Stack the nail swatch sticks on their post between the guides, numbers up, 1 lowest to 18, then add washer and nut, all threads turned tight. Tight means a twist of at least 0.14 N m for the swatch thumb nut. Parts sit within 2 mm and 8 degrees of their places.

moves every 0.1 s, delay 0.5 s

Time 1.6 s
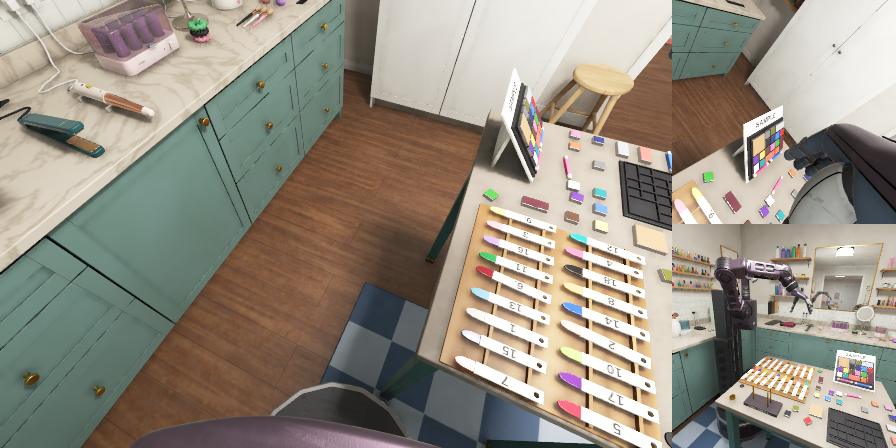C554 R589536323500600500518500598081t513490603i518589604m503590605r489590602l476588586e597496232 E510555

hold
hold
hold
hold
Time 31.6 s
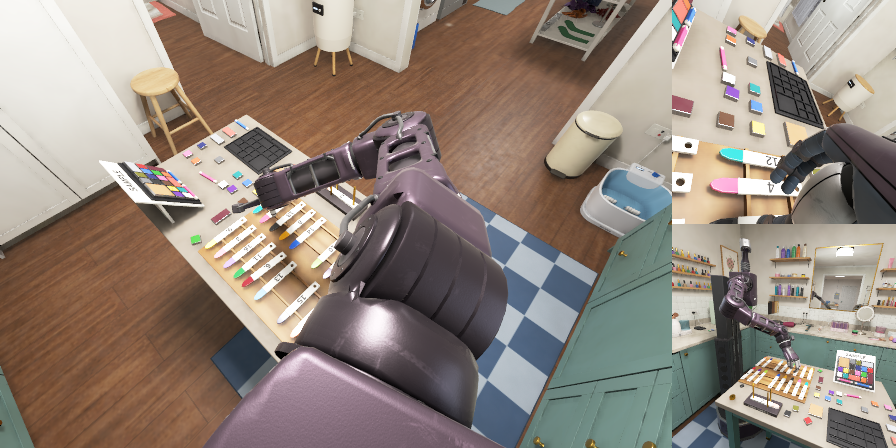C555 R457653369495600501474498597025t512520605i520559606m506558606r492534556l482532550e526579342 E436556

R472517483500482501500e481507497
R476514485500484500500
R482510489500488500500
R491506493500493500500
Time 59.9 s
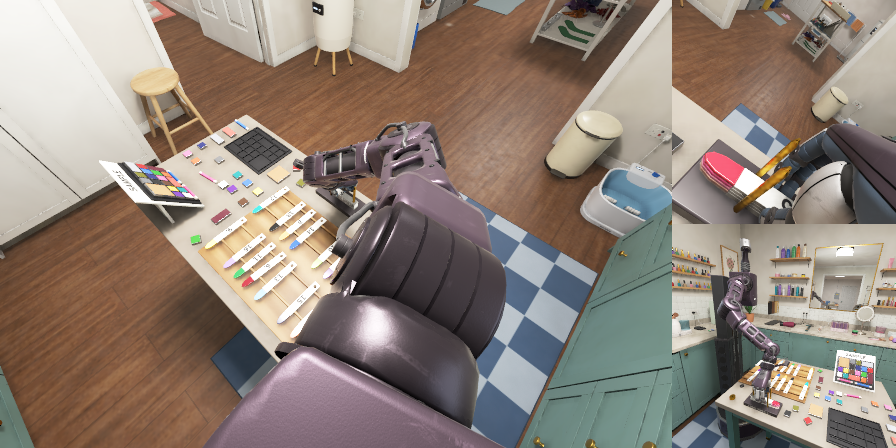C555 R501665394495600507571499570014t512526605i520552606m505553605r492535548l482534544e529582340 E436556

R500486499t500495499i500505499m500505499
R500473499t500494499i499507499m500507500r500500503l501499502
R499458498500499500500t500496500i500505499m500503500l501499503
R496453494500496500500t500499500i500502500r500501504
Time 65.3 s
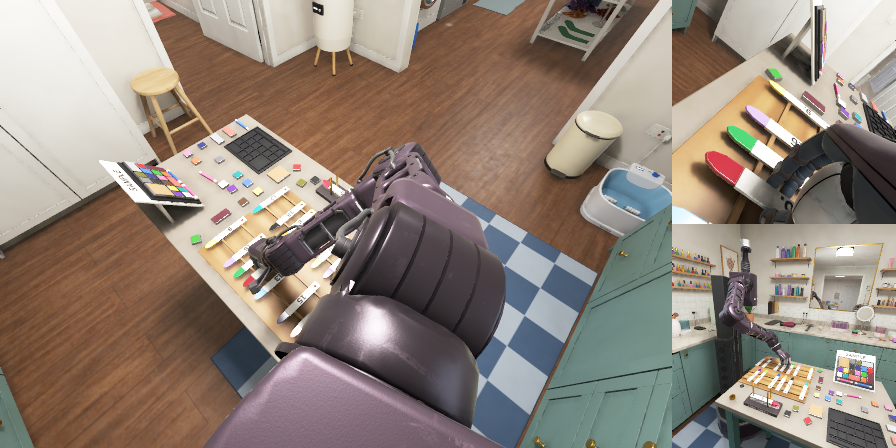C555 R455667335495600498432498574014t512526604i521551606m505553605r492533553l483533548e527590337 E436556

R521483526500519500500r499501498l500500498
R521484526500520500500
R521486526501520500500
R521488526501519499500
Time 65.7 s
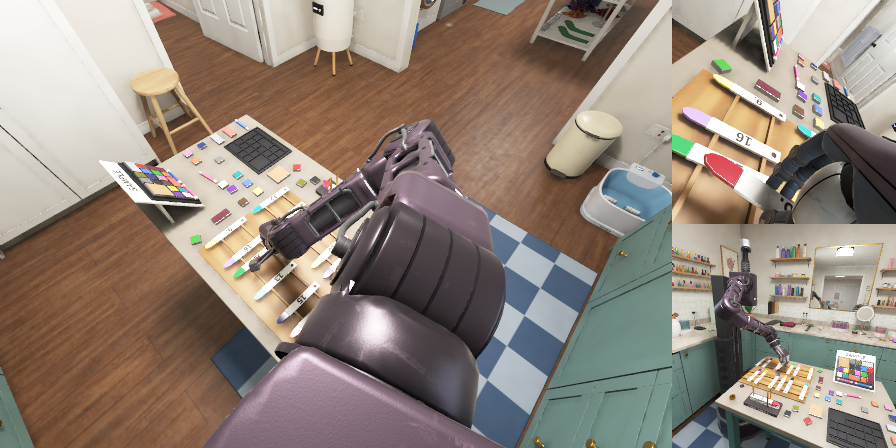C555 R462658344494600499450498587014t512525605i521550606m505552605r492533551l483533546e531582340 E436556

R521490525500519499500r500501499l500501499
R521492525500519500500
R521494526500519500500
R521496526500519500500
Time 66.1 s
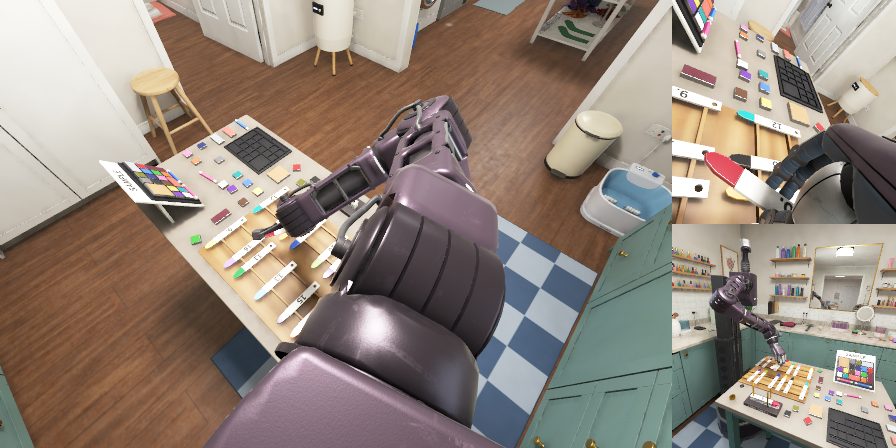C555 R469651354494600500473498596014t512525605i521550606m505552605r492534549l483534544e535573342 E436556

R521497526500520500500
R521499525501519500500
R521499525501519500500
R521499526500519500500
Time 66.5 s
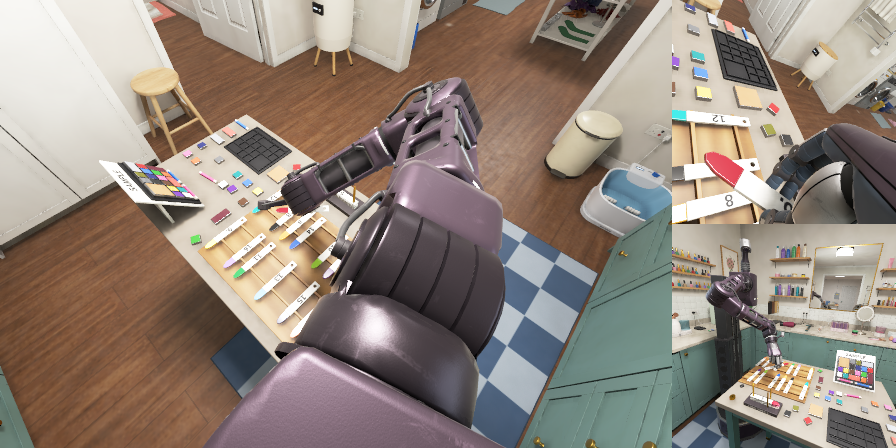C555 R479646366495600502504498600014t512525605i521550606m505552605r492535548l482534543e537567343 E436556

R521500526500520500500
R521500526500519499500
R521500525500519499500
R517502520500515500500
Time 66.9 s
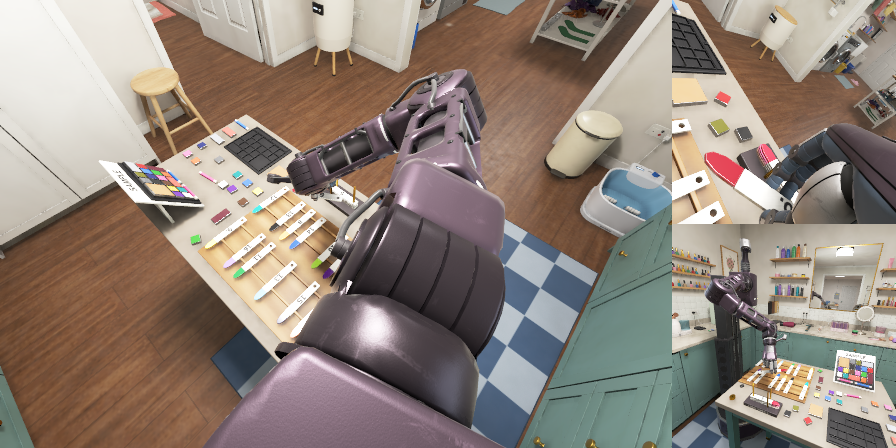C555 R488645378495600504531498595014t512525605i521550606m505552605r492535548l482534543e538564344 E436556

R512504514501511500500
R507503507501506500500
hold
hold
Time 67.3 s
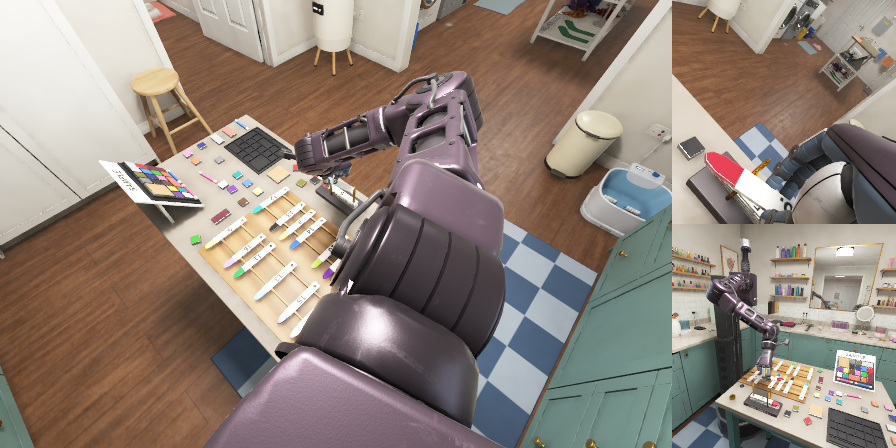C555 R496645387497600504553498585014t512525605i521550606m505552605r492535548l482534543e537565344 E436556

hold
R501503500500504500500
R501507501499508500500
R500510501
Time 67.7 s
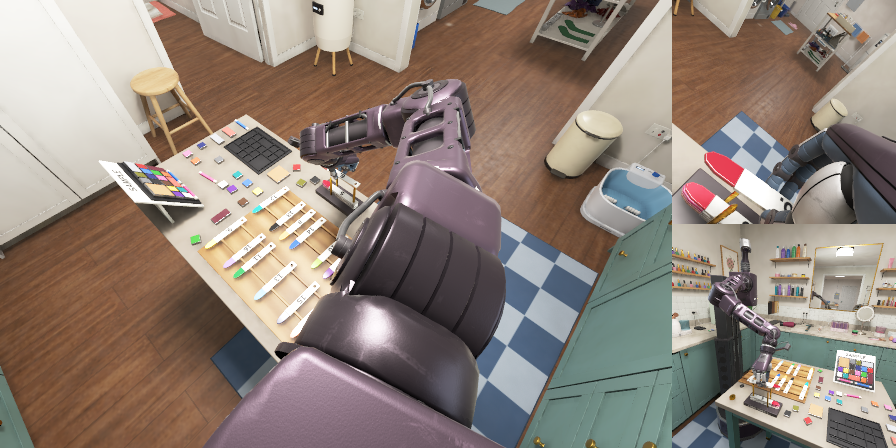C555 R501646394497600505567498574014t512525605i521550606m505552605r492535548l482534543e535567344 E436556

R500510500500502500500e495503501
R500510499
R500508498
R500506498
hold
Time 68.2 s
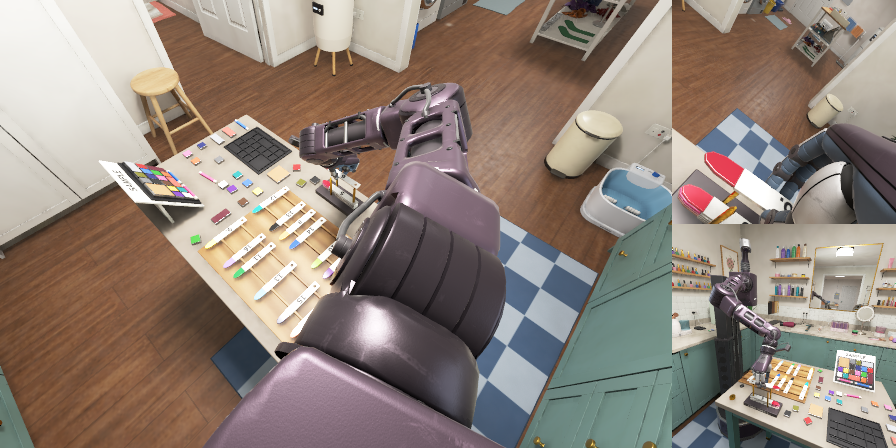C555 R502647395498600505571498570014t512525605i521550606m505552605r492535548l482534543e534569344 E436556

hold
hold
R501512499
R501524499
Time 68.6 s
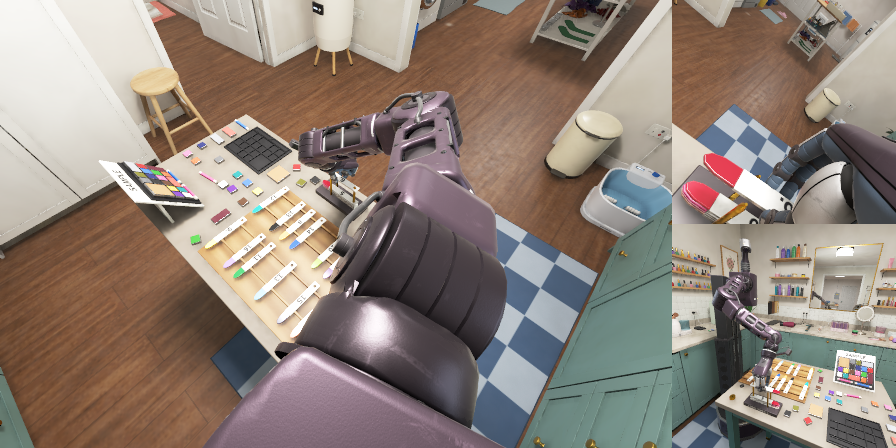C555 R501651395498600505572499569014t512525605i521550606m505552605r492535548l482534543e532572343 E436556

R500531499
R500528499
R500518499
hold
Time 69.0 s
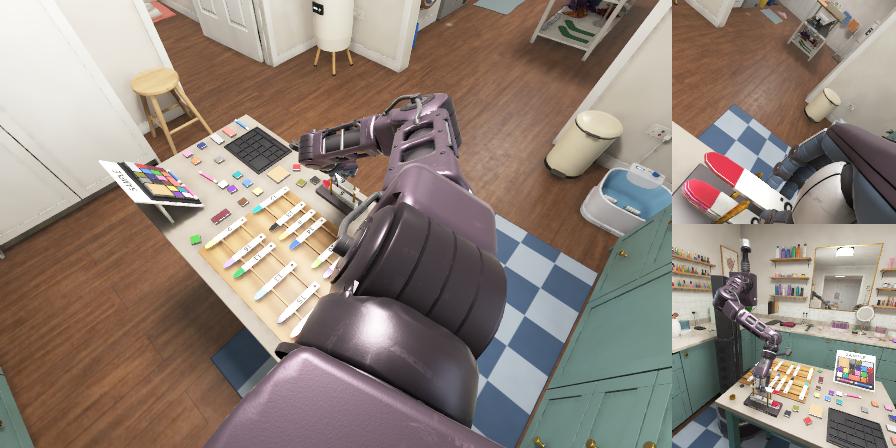C555 R501652395498600505572499569014t512525605i521550606m505552605r492535548l482534543e532572343 E436556

R500501499
Rt503511497i498494498m500495497r500501499l500501500
hold
R500500499t501505499i499497499m500498499
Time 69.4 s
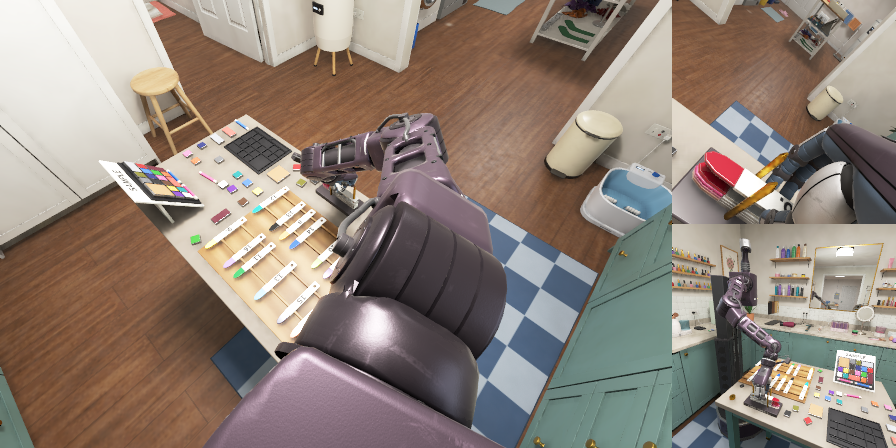C555 R502662395498600504572499569014t512525605i521550606m505552605r492535548l482534543e528580341 E436556

R500499499t499500500i501500500m500500501r500499501l500499500
Rt499498500i501502500m500503501
R500499499t500496500i501504500m500504500
R500493499t500494500i500508500m500507500r500500502l500500501
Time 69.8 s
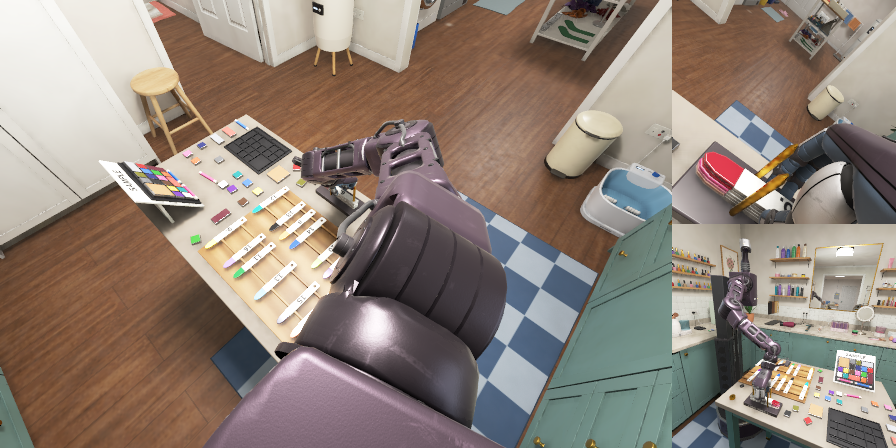C555 R502664395498600505572498569014t512525605i521550606m505552605r492535547l482535543e528582341 E436556

R500481499t500497500i499507500m500505500r500498502l501498502
R500467498i499504500r500499504l501499504
R500457495500498500500
R498462486500493500500t501501500l500500502
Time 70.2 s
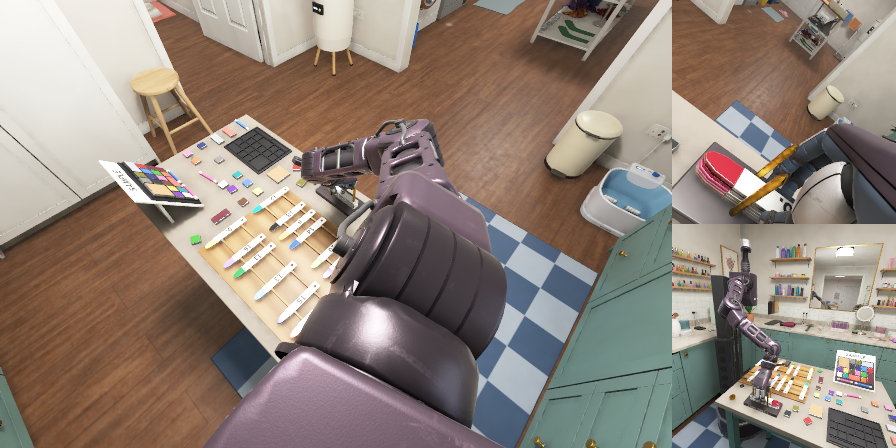C555 R502664395498600505572498569016t512523605i521552606m505553606r492535548l482535543e528581341 E436556

R496480474500487500500r500500502l500500501
R494495465500482500500l500500501
R493501463499481500500r500500502l500500501
R494502462499481500500l500500501
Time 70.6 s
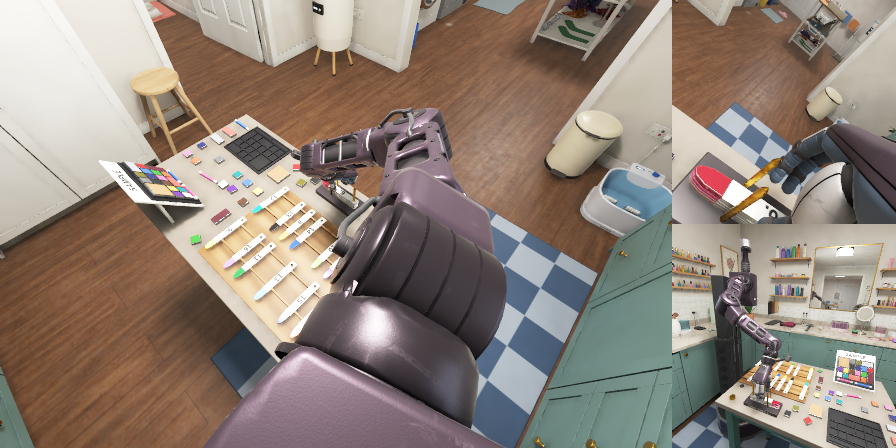C555 R502658394498600505572498569027t512519605i521559606m505559606r492533550l482533544e531576342 E436556

R493502463500481500500r500500502l500500501
R493502463500481500500l500500501
R493502463500481500500l500500501
R494503463500481500500l500500501
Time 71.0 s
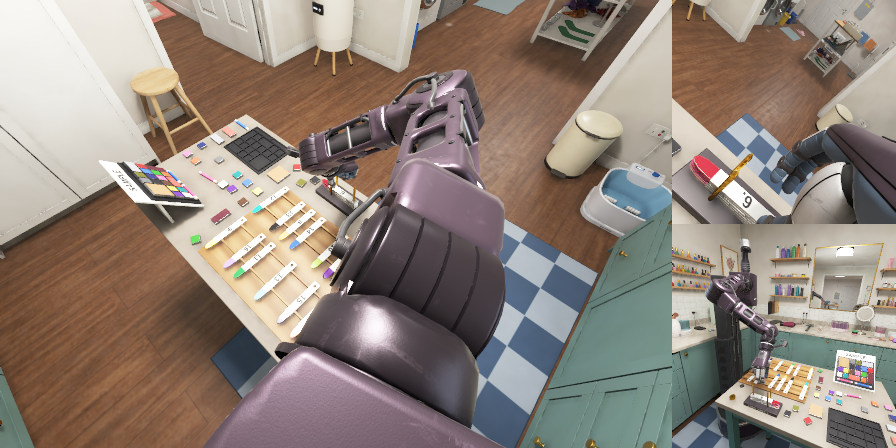C555 R500646387497600505563498578027t513520605i520559606m505559606r492533553l482533547e538564344 E436556

R494504463500480500500r500501500l501500501
R494506463500481500500
R493507462500481500500
R493509463500481500500
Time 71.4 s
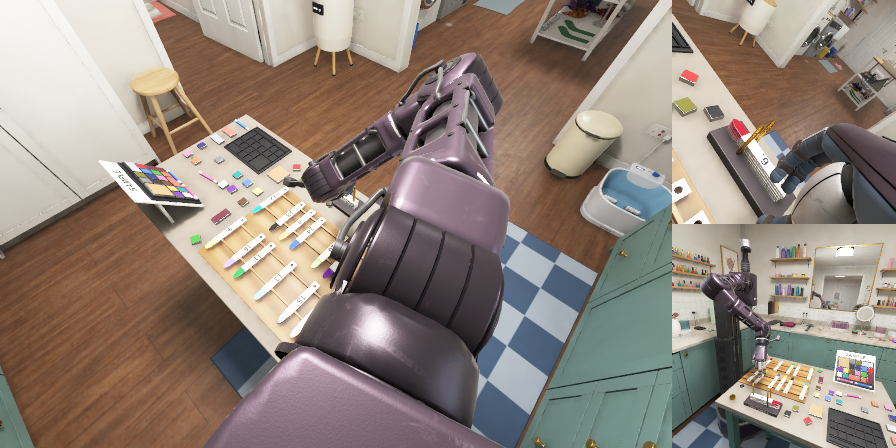C555 R497646372496600504539498592026t513520605i520559606m505559606r492533555l482533548e540559344 E436556

R493511463499481500500
R493513463499481500500
R493514463500481500500
R493515463500480501500
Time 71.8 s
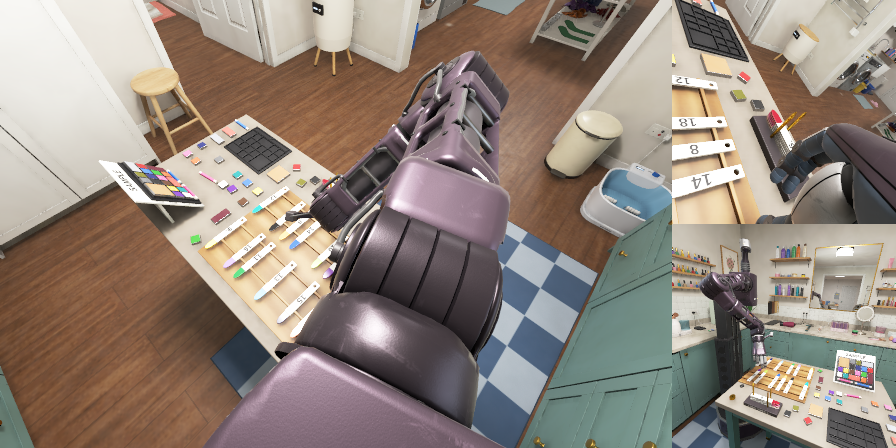C555 R494648355495600503508498600026t513520605i520559606m505559606r492534555l482533550e541559343 E436556

R494516463500480501500
R494517463500481500500e499518494
R493517463500481500500
R492517463500481500500
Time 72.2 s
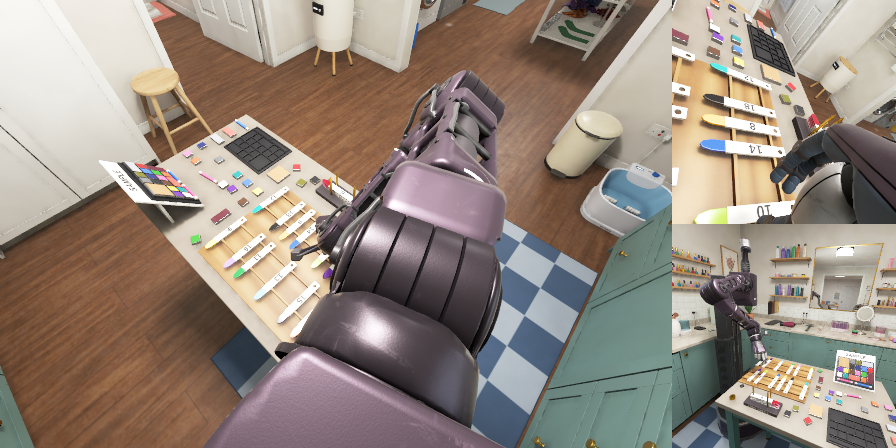C555 R491652340495600501481498598026t513520605i520559606m505559606r492534555l483533550e542565342 E436556

R493517463500481500500
R494515467500483500500
R495513472500486500500
R497509481500490500500
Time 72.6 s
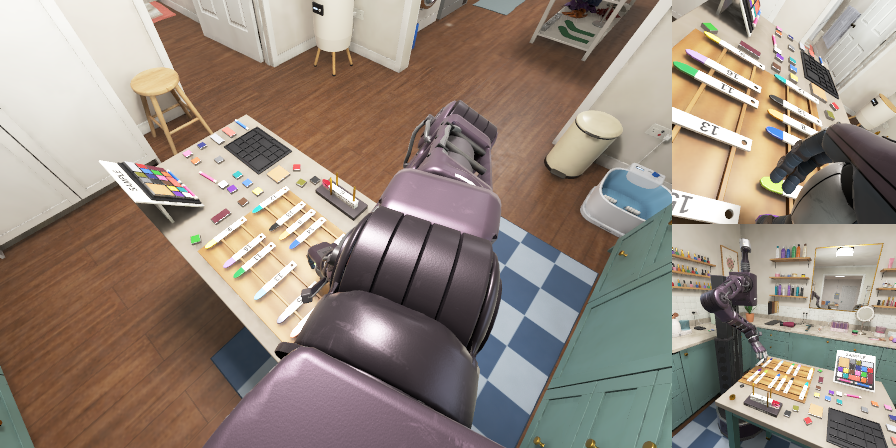C555 R489658325494600500455498589026t513520605i520559606m505559606r492534555l483533550e542574339 E436556

hold
hold
R500501500
hold
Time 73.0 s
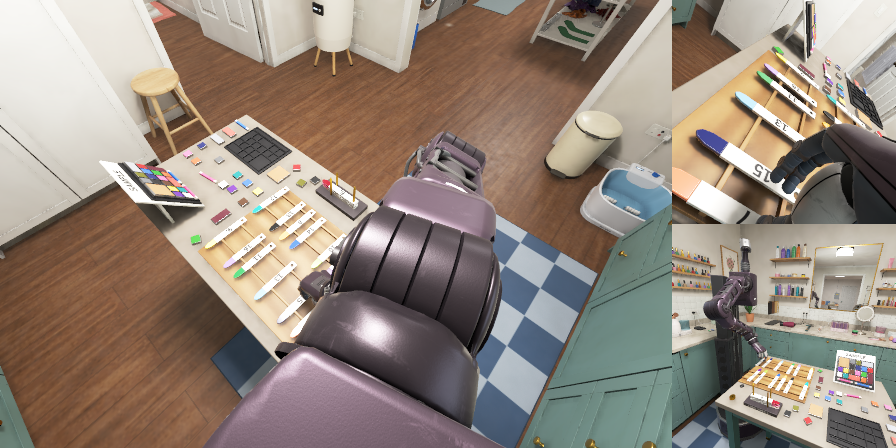C555 R486664311495600499433497574026t513520605i520559606m505559606r492534555l483533550e542584335 E436556

hold
hold
R500507499
R500513499
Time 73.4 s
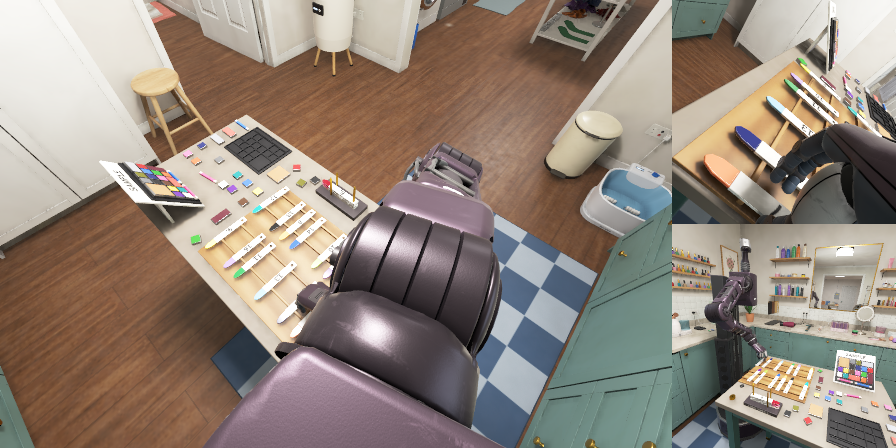C555 R485667306495600498426498568026t513520605i520559606m505559606r492534555l483533550e542587333 E436556

R500511499
hold
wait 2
Rt500506500i500493500m500494500
hold
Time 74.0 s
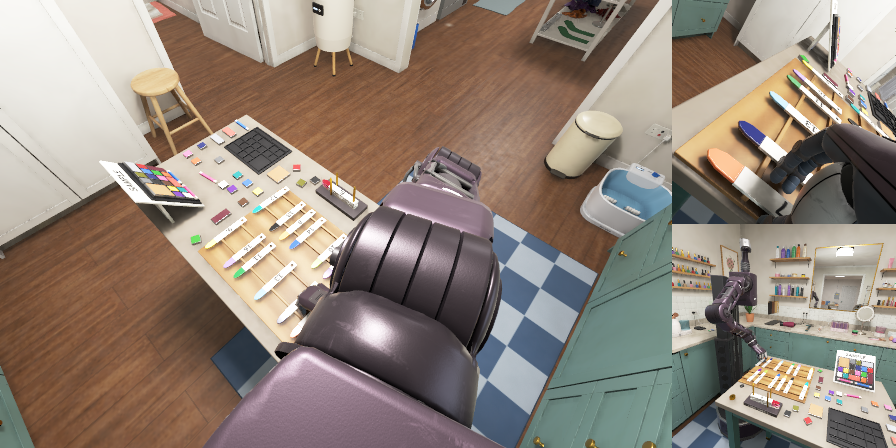C555 R485670306495600498426497568026t513520605i520559606m505559606r492534555l483533550e541588332 E436556

Rt500506500i500493500m500494500
Rt500505500i500493500m500494500
Rt500500499i499498499m500494499
Rt500506498i499497498m500498498
Rt501511497i499496498m500497498r500500498l500500498
Rt501513497
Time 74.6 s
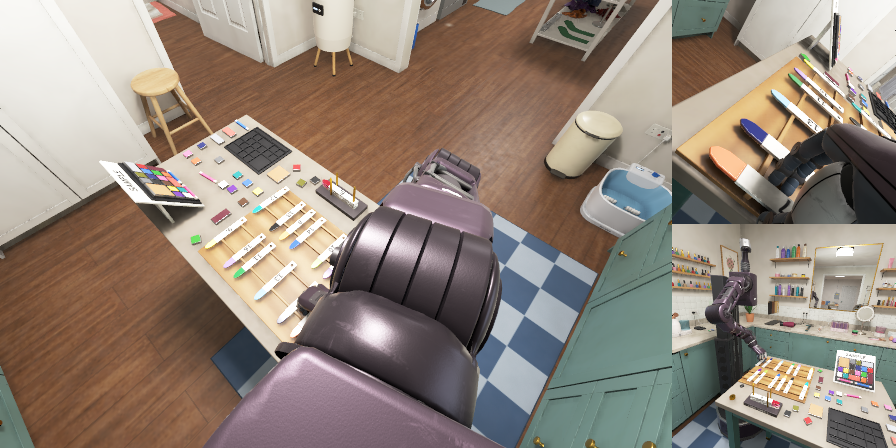C555 R485670306495600498426498568021t513522605i520556606m505556606r492534555l483533550e541589332 E436556

R500495501500501500500t501511497r500500497
R501484504500503500500i499494498m499496498l500500498
R502477514500508500500r500500498
R504477527500514500500r500500498l500500498
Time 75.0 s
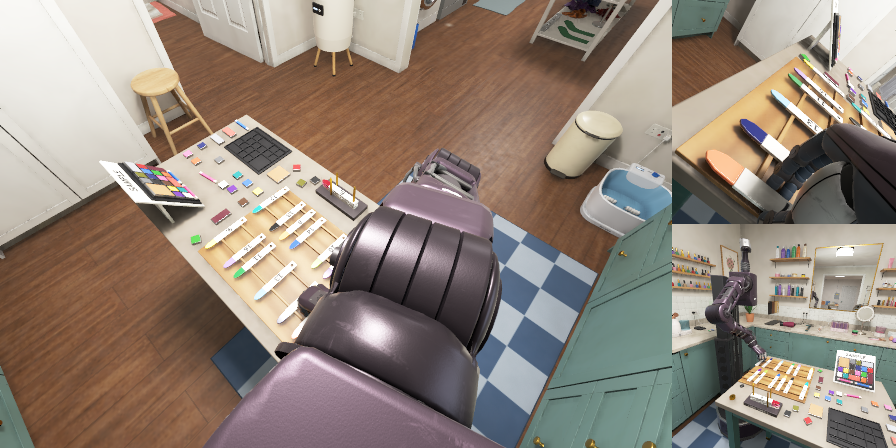C555 R485670306495600498427498568015t513523605i520551605m506551606r492534555l483533550e541589332 E436556

R506480536500519500500
R507482539500520500500i499495499r500500498l500501498
R507482539500520500500
R507482539501520500500r500500498l500501498
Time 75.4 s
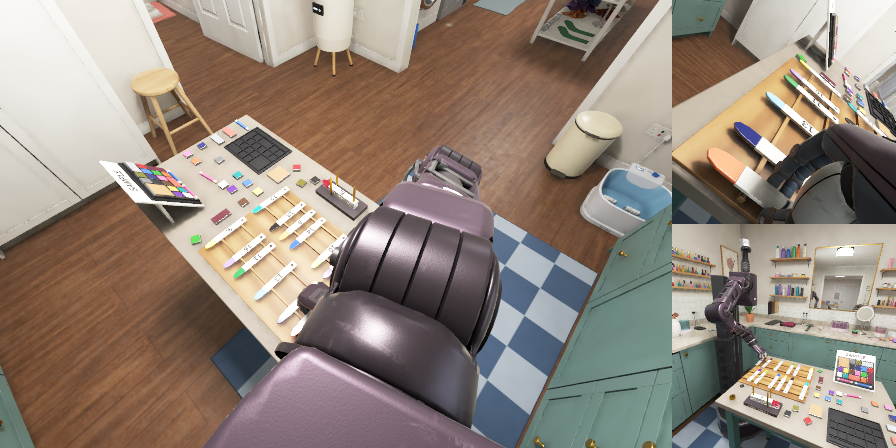C555 R485667307495600498428498569014t513526604i520552606m506553606r492534553l482533547e542587333 E436556

R507483539501521500500
R507485538500520500500
R507487539500520500500i499494498r499501499l500501499
R507489539501520500500
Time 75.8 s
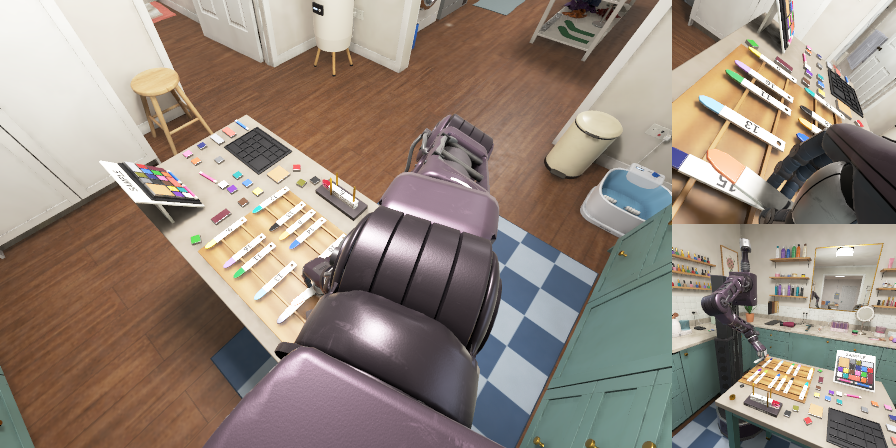C555 R488658320495600499446498584014t513525604i520552605m505552605r492534551l482533545e543576338 E436556

R507491538501520500500
R507492539500520500500
R507494539500521500500r500501499
R507497538500520500500
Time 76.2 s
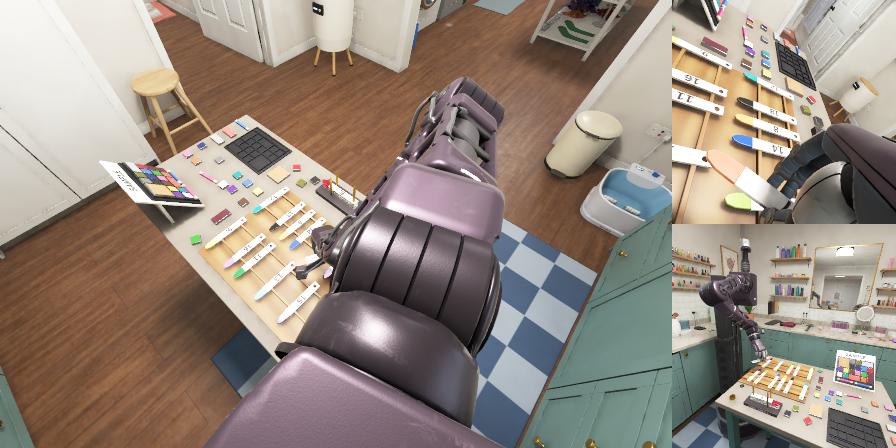C555 R491651337494600500473498596014t513526604i520552606m505552605r492534549l482534543e542565342 E436556

R507499539500520500500
R507499539500520499500
R507500538501520499500
R507500538501520500500
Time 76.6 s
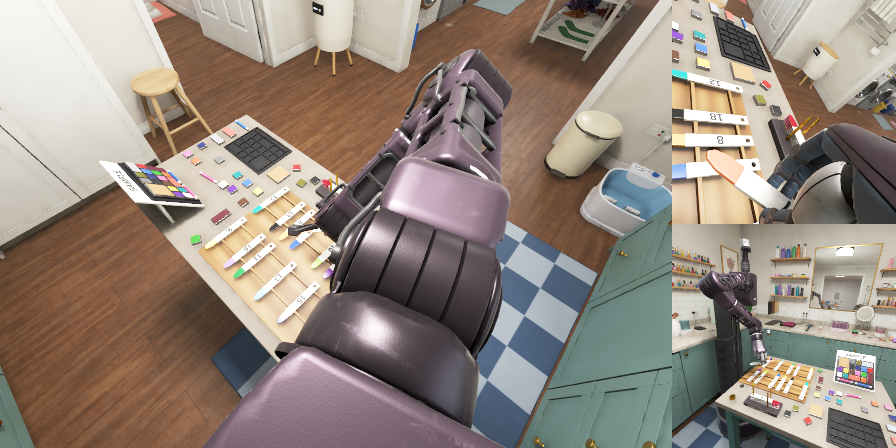C555 R494646353494600502501498600014t513525604i520552606m505552605r491535548l482535543e542557343 E436556

R508500539501520500500
R507500539500520500500
R506501534500518500500
R505503527501515500500e488512502
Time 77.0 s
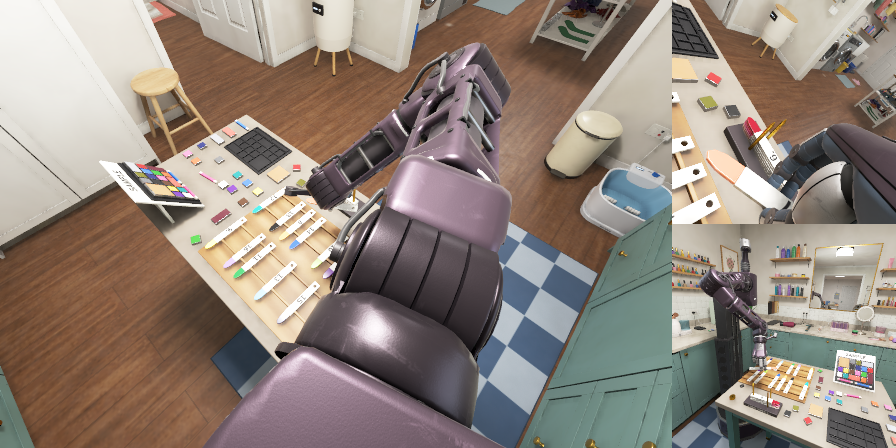C555 R497645370496600503530499595014t513525604i520551606m505552605r491536547l482535543e541557344 E436556

R504503517501509499500e492507501
R502501508501504500500
hold
hold
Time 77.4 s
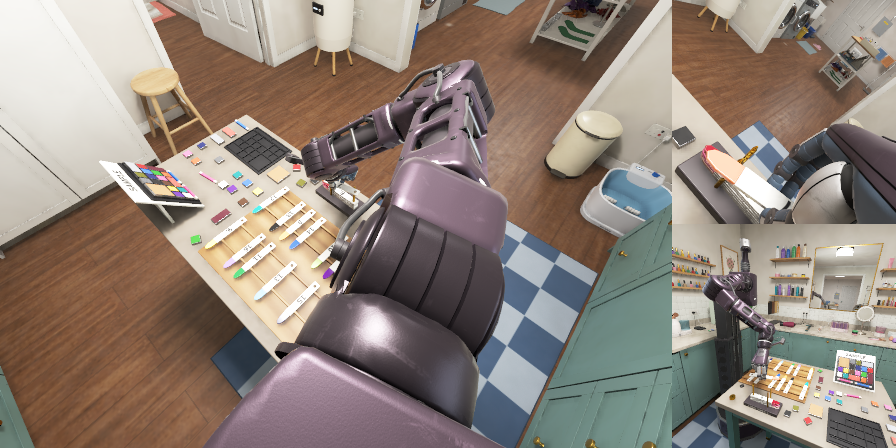C555 R500645386497600504556498583014t513525604i520551606m505552605r491536547l482535543e538562344 E436556

hold
R500506498500501500500
R500511498
R500512499500501500500
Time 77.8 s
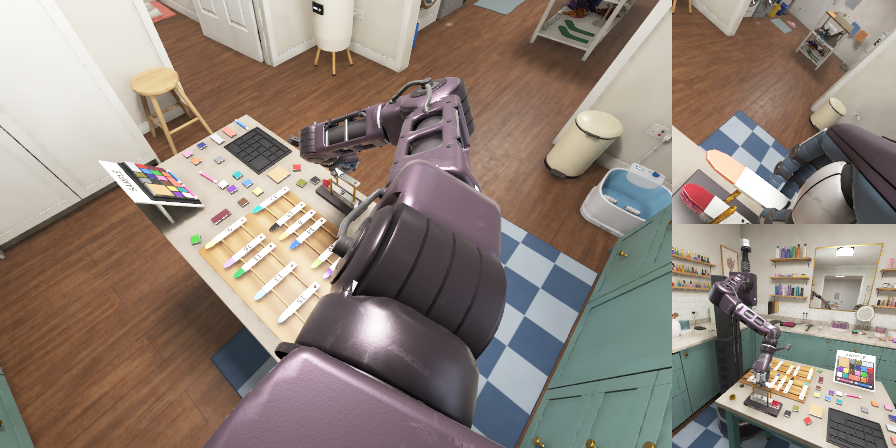C555 R501646394498600505568498573014t513526604i520551606m505552605r491536547l482535543e535567344 E436556

R500511499
R500510499
R500509499
R500506499
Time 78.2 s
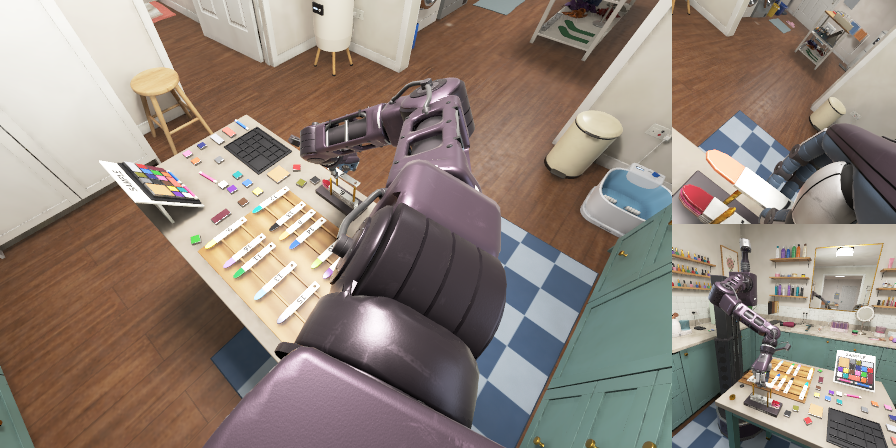C555 R501647394497600505568498573014t513526604i520551606m505552605r491536547l482535543e535568344 E436556

hold
hold
hold
R500511499
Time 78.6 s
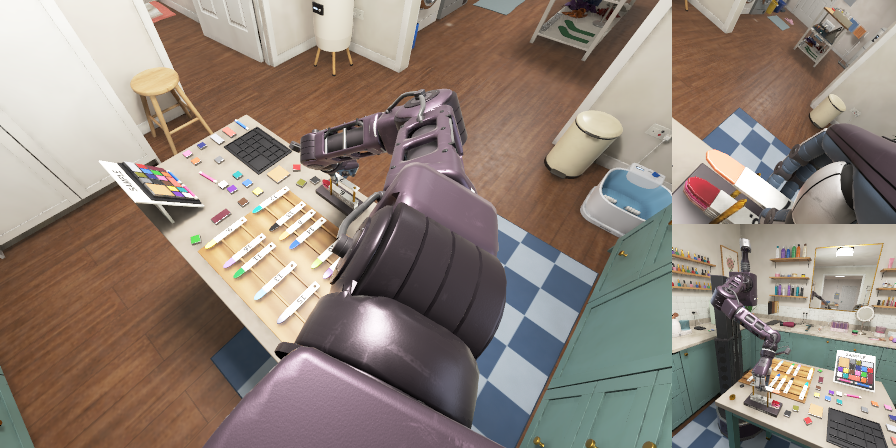C555 R501651394497600505569498572014t513526604i520551606m505552605r491536547l482535543e533571343 E436556

R500521499
R500527498
R500525499
R500516499
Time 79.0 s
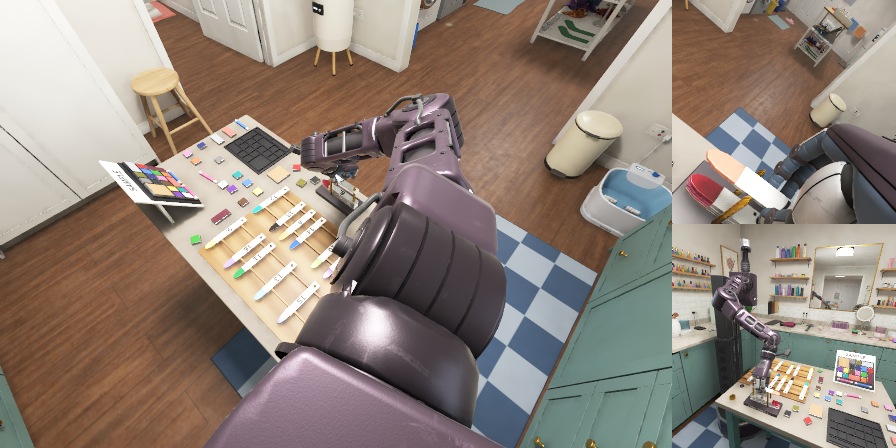C555 R501653394497600505569498572014t513526604i520552606m505552605r491536547l482535543e533572343 E436556

R500506499
hold
hold
Rt500505499i499497499m500498500
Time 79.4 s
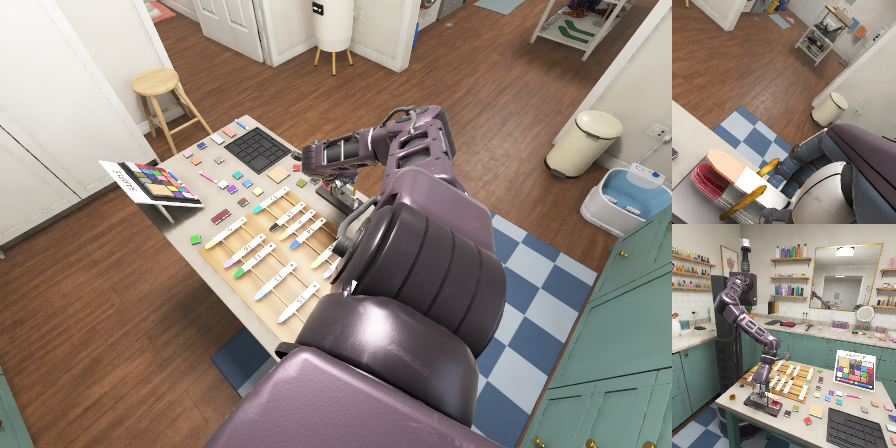C555 R501659394497600505569498572014t513526604i520552606m505552605r491536547l482535543e531577342 E436556

R500500499t499500500i500499500m500499500
R500499499t500498500i500502500m500502500
R500497499t500496500i500504500m500504500
R500486499t500495500i500507500m500506500r500500501l500500501
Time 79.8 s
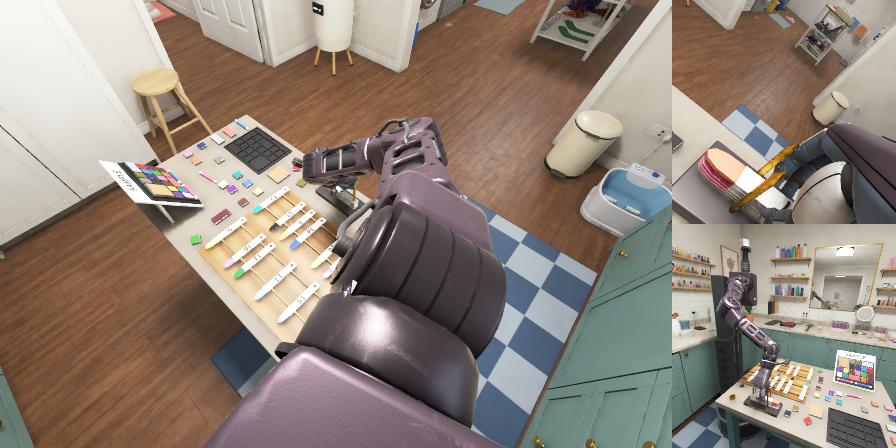C555 R501663394497600505569498572014t513526604i520552606m505552605r491536547l482535543e529581341 E436556

R500473499t500496500r500498503l501497503
R499462498500498500500t500498500i500503500r500499505l500499503
R497460496500494500500r500499503l501498503
R493473492500488500500l500500504
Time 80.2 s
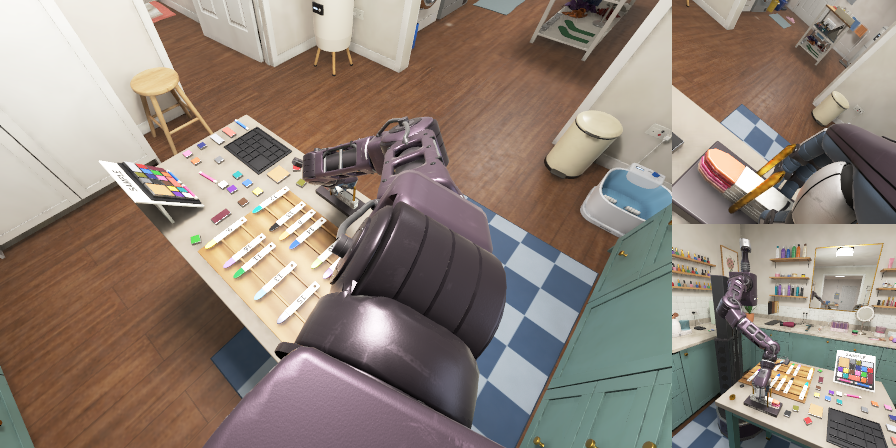C555 R501663394497600505569498572016t512524605i520553606m505553606r491536547l482535543e529580341 E436556

R489490489500483500500r500500502
R488500488500480500500l500500503
R487501488500479500500
R487501488500480500500r500500502
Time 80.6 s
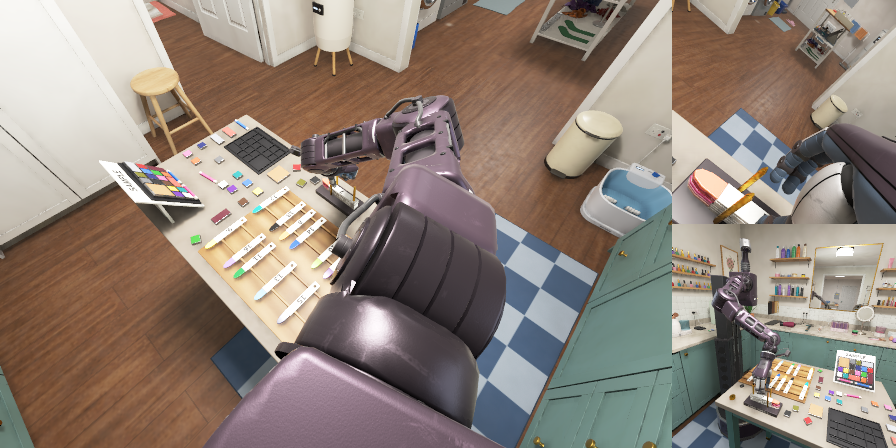C555 R501651394497600505568498574026t512520605i520559606m505559606r492534551l482533545e533573343 E436556

R487502487500480500500
R488502488500480500500r500500502
R488503488500480500500
R488505488500480500500
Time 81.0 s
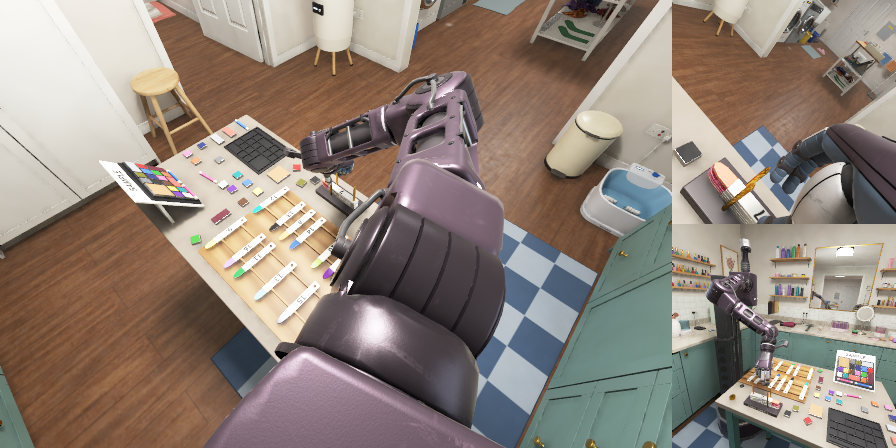C555 R497646390496600505548498588027t512520605i520559606m505559606r492534553l482533549e537565344 E436556

R487507488500480500500
R487509488500480500500
R487511488500480501500
R487512488500480501500
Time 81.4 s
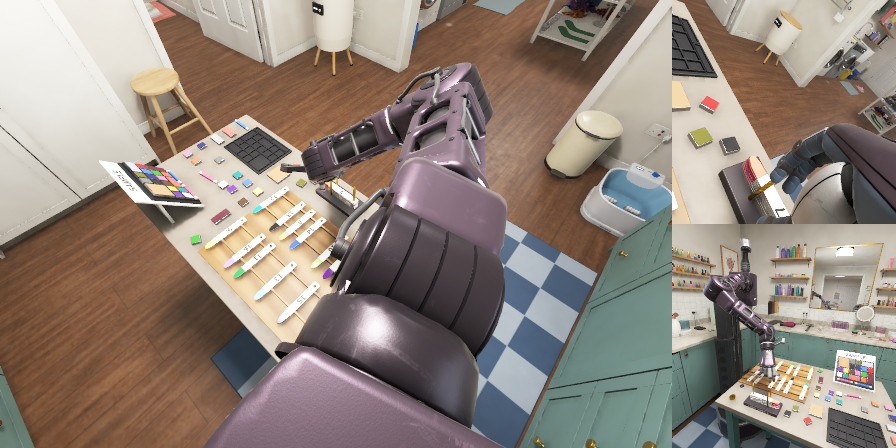C555 R492647386495600503524498597027t512520605i520559606m505559606r492534555l482533550e538562344 E436556

R487514488500480500500
R487516487500480500500
R488517487500480500500
R488517488500480500500
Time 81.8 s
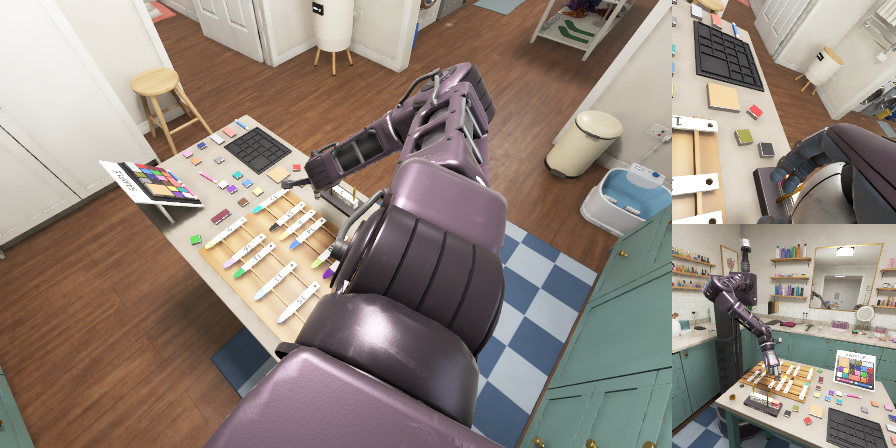C555 R486650381495600502492498600027t512520605i520559606m505559606r492534555l482533550e539562344 E436556

R487518488500480500500
R487518488501480500500
R488517488501480501500
R489515490500483501500
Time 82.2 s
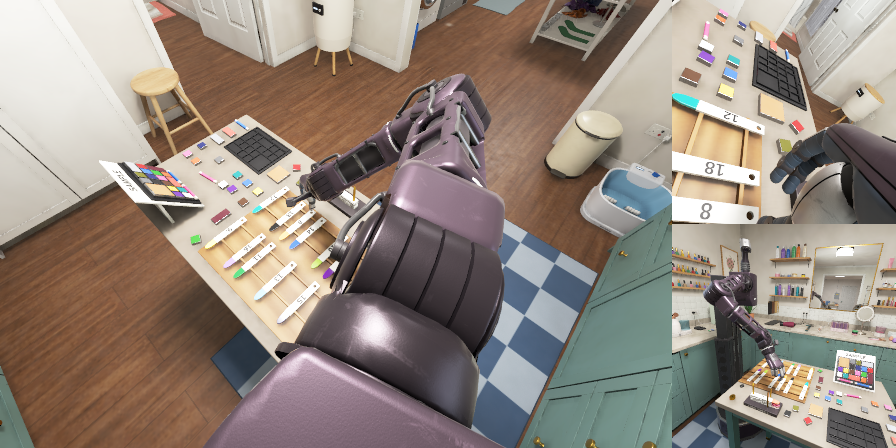C555 R480656376494600500463498593027t512520605i520559606m505559606r492534555l482533550e539566343 E436556

R492511492500487500500
R495506496500493500500
hold
hold
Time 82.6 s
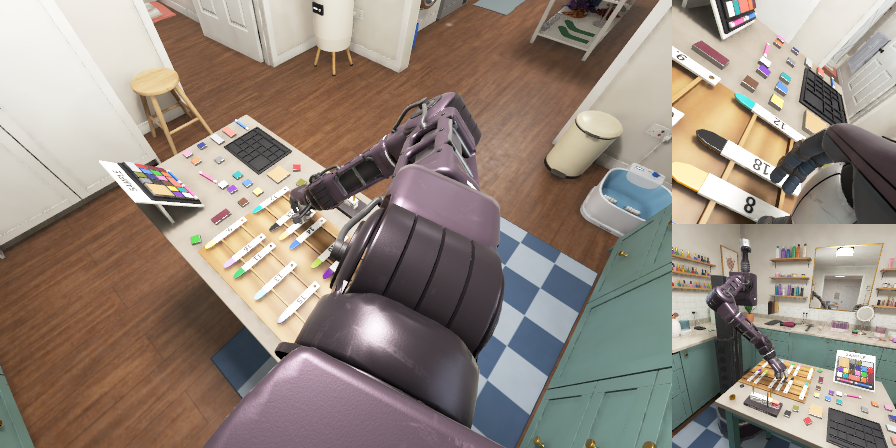C555 R475663371495600499438498578027t512520605i520559606m505559606r492534555l482533550e537572342 E436556

hold
R500507499
R500512498
R500510499
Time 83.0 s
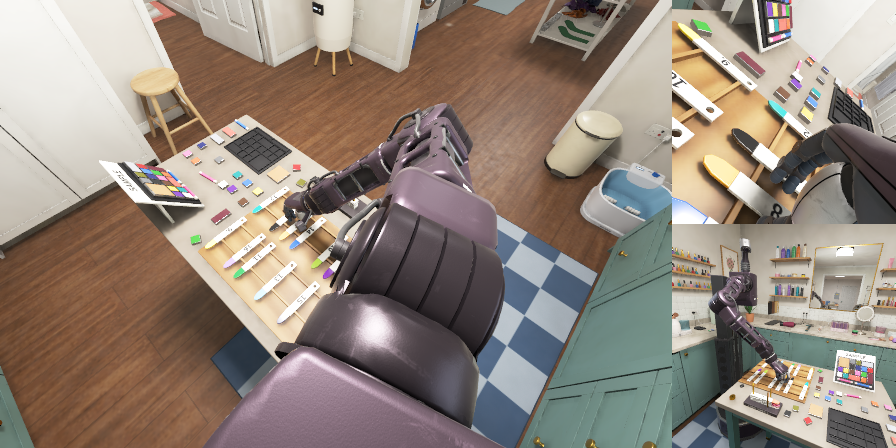C555 R472667369495600498426498568027t512520605i520559606m505559606r492534555l482533550e536576341 E436556

R500504499
hold
hold
Rt500506500i500493500m500494500
hold
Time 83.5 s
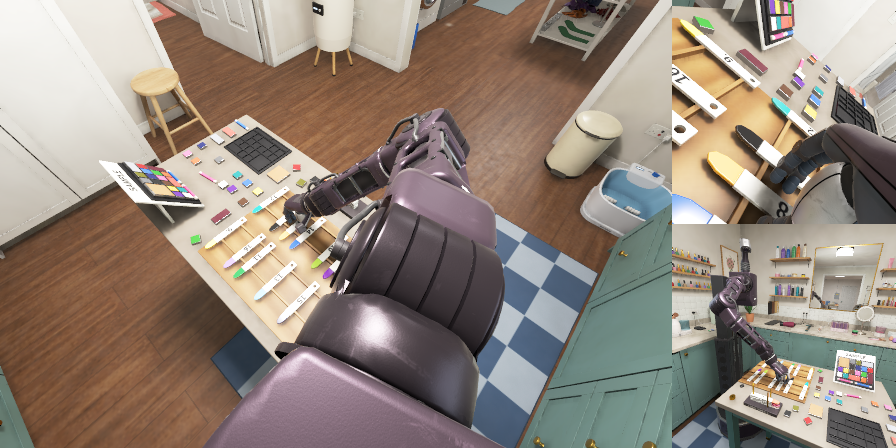C555 R472669369495600498427498568027t512520605i520559606m505559606r492534555l482533550e535578340 E436556

Ri500493500m500494500
Rt500505500i500493500m500494500
Rt501500500i500498500m500494500
Rt501504499i499497499m500498499
Rt501509497i499496498m500498498r500500498l500500499
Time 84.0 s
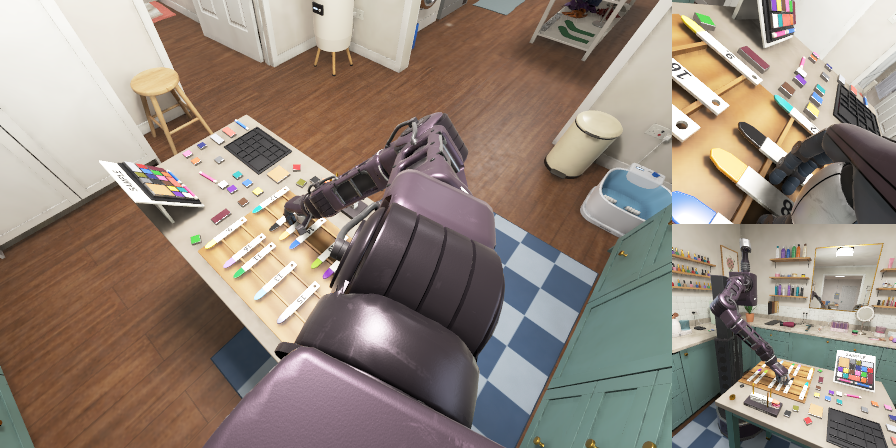C555 R472670369495600498427497568021t512522605i520556606m505556606r492534555l482533550e535579340 E436556

Rt501512497i499495498m500498498l501500498
R501495500500501500500m500497498r500500497e500488505
R503483501500503500500i499493498m500495498l501501498
R505476504500508500500r500500498l501500498
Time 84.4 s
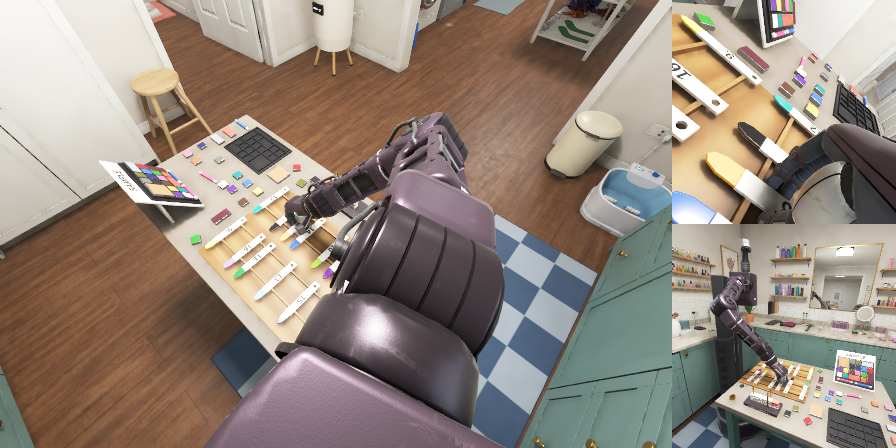C555 R472670369495600498427497568015t512524605i521551607m505552606r492534555l482533550e535579340 E436556

R509477507500514500500r500500498l500500498
R512480509500518500500
R514481510500520500500i499494498r500500498l500500498
R514482510500520500500
